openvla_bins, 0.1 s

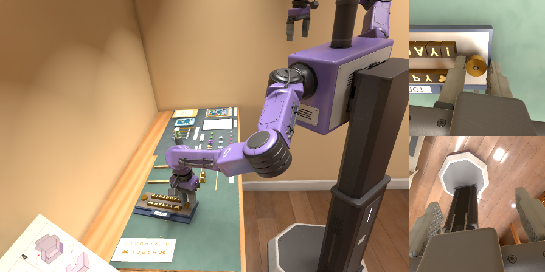R 437 -468 1166, 11 86 50, 83 -36 43, 94. L -59 248 928, 11 86 50, 87 16 -47, 30. Base. Camera 729, -11 -86 -50

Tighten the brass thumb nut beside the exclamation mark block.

128 128 128 128 128 128 255 128 129 129 123 89 105 80 128 128 128
